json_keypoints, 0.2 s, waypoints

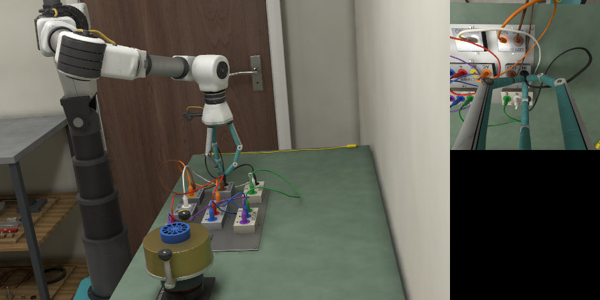R 454 -350 71, 0 0 -100, 62 79 0, 4, tips 0 -8 199, 8 5 200, -7 4 199. Base. Camera 516 -1955 664, -3 95 -31, 99 0 -11
{"arm": {"points": [454.6, -349.9, 191.2, 446.9, -359.3, 71.2, 461.8, -340.4, 71.2], "thumb": [0.0, -7.7, 198.9], "index": [8.2, 5.1, 199.6], "middle": [-6.6, 4.3, 198.7]}, "base": [0.0, 0.0, 0.000]}

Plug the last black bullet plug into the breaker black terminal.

{"arm": {"points": [454.4, -349.5, 189.8, 447.9, -357.4, 69.9, 460.2, -341.6, 69.8], "thumb": [0.0, 2.3, 195.4], "index": [-5.3, -3.2, 194.0], "middle": [4.6, -2.3, 193.8]}, "base": [0.1, -0.1, 0.000]}
